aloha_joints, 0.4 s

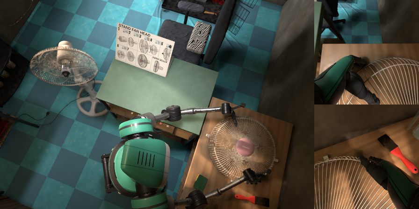R joints 78 12 -31 52 20 -84 106, 772 -183 811, 36 49 -79, 23 -87 -43, 38, tips 69 88 87, 33 135 106, 6 145 110, -21 137 106, -47 119 88. L joints 72 13 -24 60 27 -86 104, 754 168 819, 33 -65 -68, -27 -76 60, 96, tips 16 16 122, 21 -106 124, 4 -106 125, -13 -107 122, -28 -103 103. Torso joints 141. Base. Camera 163 -25 2259, 6 27 -96, 98 -21 0
[1.264, 0.235, -0.414, 1.055, 0.469, -1.503, 1.809, 1.00, 0.016, 0.016, 0.122, 0.021, -0.106, 0.124, 0.004, -0.106, 0.125, -0.013, -0.107, 0.122, -0.028, -0.103, 0.103, 1.357, 0.205, -0.548, 0.914, 0.346, -1.471, 1.842, 0.39, 0.069, 0.088, 0.087, 0.033, 0.135, 0.106, 0.006, 0.145, 0.110, -0.021, 0.137, 0.106, -0.047, 0.119, 0.088, 0.141, 0.000, 0.000, 0.000]

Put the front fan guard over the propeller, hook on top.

[1.267, 0.231, -0.419, 1.046, 0.463, -1.500, 1.810, 0.96, 0.014, 0.010, 0.124, 0.021, -0.106, 0.124, 0.004, -0.106, 0.125, -0.013, -0.107, 0.122, -0.028, -0.104, 0.102, 1.354, 0.202, -0.546, 0.911, 0.347, -1.463, 1.851, 0.36, 0.064, 0.091, 0.085, 0.033, 0.139, 0.101, 0.006, 0.142, 0.114, -0.021, 0.134, 0.109, -0.049, 0.119, 0.087, 0.140, 0.000, 0.000, 0.000]
